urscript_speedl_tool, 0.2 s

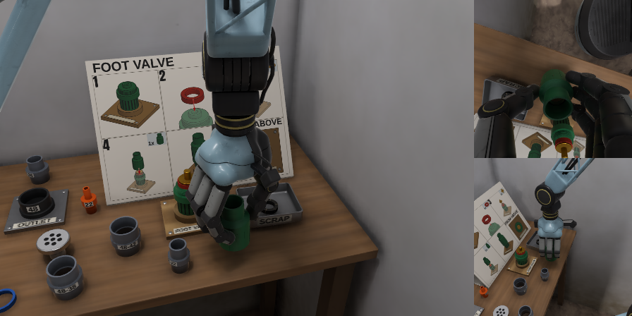R -1 461 517, 0 100 0, -86 0 -50, 52, tips 0 -34 175, 30 29 177, 0 41 179, -30 27 176. Camera 548, 0 55 84, 100 0 0

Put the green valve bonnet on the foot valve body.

speedl(in_tool([-0.019, 0.005, -0.207, 0.02, 0.00, -0.13]), a=5)
rq_move(194)
set_thumb([0.000, 0.000, 0.000])
set_index([0.000, 0.000, 0.000])
set_middle([0.000, -0.006, 0.001])
set_ring([0.000, -0.005, 0.000])
